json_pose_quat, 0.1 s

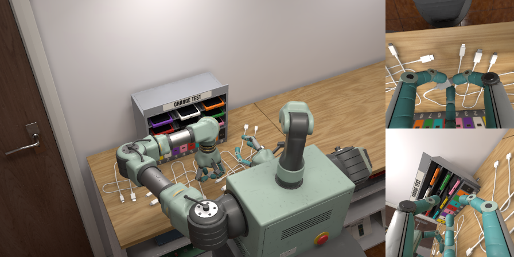R 462 -141 139, 99 14 -1, -1 0 -100, 44, tips 0 -30 146, 26 15 147, -26 15 147. L 434 26 64, -1 0 -100, -43 90 1, 16, tips 0 15 131, 14 -7 132, -16 -7 132. Base. Camera -544 495 1253, 69 -30 -66, -42 -91 -3
{"right": {"position": [0.462, -0.141, 0.139], "rotation": [0.531, -0.535, 0.469, -0.461], "gripper": 0.044, "thumb": [0.000, -0.030, 0.146], "index": [0.026, 0.015, 0.147], "middle": [-0.026, 0.015, 0.147]}, "left": {"position": [0.434, 0.026, 0.064], "rotation": [0.004, 0.219, -0.976, -0.003], "gripper": 0.016, "thumb": [0.000, 0.015, 0.131], "index": [0.014, -0.007, 0.132], "middle": [-0.016, -0.007, 0.132]}, "base": [0.000, 0.000, 0.000]}

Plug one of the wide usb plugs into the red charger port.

{"left": {"position": [0.441, 0.027, 0.066], "rotation": [0.004, 0.151, -0.988, -0.004], "gripper": 0.001, "thumb": [0.000, 0.012, 0.129], "index": [0.005, -0.004, 0.127], "middle": [-0.008, -0.004, 0.127]}}
